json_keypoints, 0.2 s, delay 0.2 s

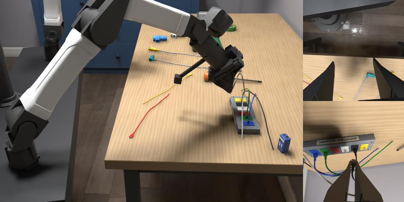R 613 -88 882, 69 -4 -73, 26 95 20, 9. L 285 285 992, -11 2 -99, 5 100 1, 75. Camera 283 -933 1369, 10 85 -51, 99 -13 -2
{"right": {"points": [531.2, -84.2, 968.8, 609.8, -102.0, 878.7, 617.2, -74.9, 884.4]}, "left": {"points": [297.7, 283.7, 1111.5, 287.3, 332.9, 992.7, 282.5, 238.0, 991.7]}}

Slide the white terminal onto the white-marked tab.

{"right": {"points": [546.9, -86.8, 939.4, 643.6, -117.2, 874.4, 647.6, -97.6, 874.2]}, "left": {"points": [297.6, 283.7, 1111.6, 287.2, 332.9, 992.7, 282.4, 238.1, 991.8]}}
